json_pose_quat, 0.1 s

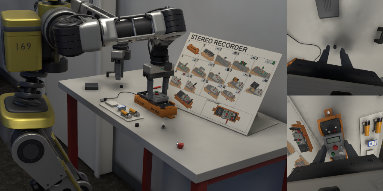R 422 32 61, 0 0 -100, -97 -24 0, 55. L 357 314 53, 0 0 -100, 52 86 0, 33. Base. Camera -181 -1461 615, 33 89 -33, 94 -33 4
{"right": {"position": [0.422, 0.032, 0.061], "rotation": [0.003, -0.787, 0.616, 0.001], "gripper": 0.055}, "left": {"position": [0.357, 0.314, 0.053], "rotation": [0.002, 0.268, 0.963, 0.001], "gripper": 0.033}, "base": [0.000, 0.000, 0.000]}

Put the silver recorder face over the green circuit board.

{"right": {"position": [0.422, 0.031, 0.060], "gripper": 0.066}}
